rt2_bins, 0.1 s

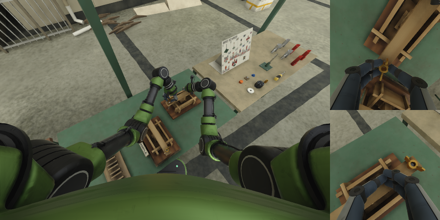R 666 -178 148, 54 3 -84, 5 -100 0, 0, tips 0 -4 144, 12 5 146, -12 4 144. L 561 -36 162, 1 0 -100, -45 -89 -1, 11, tips 0 14 144, 12 -13 146, -12 -14 146. Base. Head 0 62. Camera 96 -1 875, 47 0 -88, 0 -100 0

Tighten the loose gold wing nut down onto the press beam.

0 128 128 128 128 128 128 255 128 128 128 128 128 128 128 128 128 128 128 126 130 126 128 255 128 128 128 128 128 128 128 128 128 128 128 128 128 128
